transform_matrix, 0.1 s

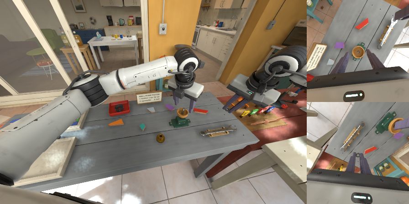R 560 -249 161, 31 0 -95, 55 82 17, 16. L 547 -47 145, 27 -16 -95, -50 -87 0, 70. Base. Head 13 42. Camera 152 18 504, 73 17 -67, 23 -97 0
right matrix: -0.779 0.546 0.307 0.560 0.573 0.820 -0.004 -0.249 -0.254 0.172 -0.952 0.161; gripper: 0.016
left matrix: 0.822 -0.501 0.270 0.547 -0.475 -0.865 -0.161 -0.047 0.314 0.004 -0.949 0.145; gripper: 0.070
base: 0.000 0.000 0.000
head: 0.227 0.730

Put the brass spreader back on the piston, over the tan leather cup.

right matrix: -0.779 0.547 0.307 0.560 0.573 0.820 -0.005 -0.249 -0.254 0.172 -0.952 0.162; gripper: 0.010
left matrix: 0.826 -0.495 0.270 0.520 -0.468 -0.869 -0.159 -0.026 0.313 0.005 -0.950 0.152; gripper: 0.056
